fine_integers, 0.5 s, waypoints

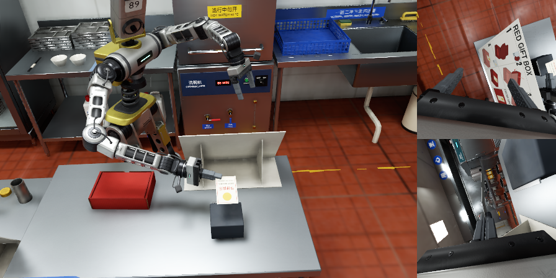R 638 -344 972, 98 19 -9, -11 7 -99, 0. L 614 -8 1158, 34 -3 -94, -8 -100 0, 100. Base. Camera 1050 -1167 1867, -38 70 -61, 89 44 -5
63846,-34436,97235,-13073,11760,-9617,9,61369,-818,115798,30755,-1199,5382,10044,0,0,0

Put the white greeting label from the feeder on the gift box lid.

63666,-34973,98035,-12981,11969,-9650,0,61317,-889,115777,30747,-1164,5557,10044,-1,0,-2
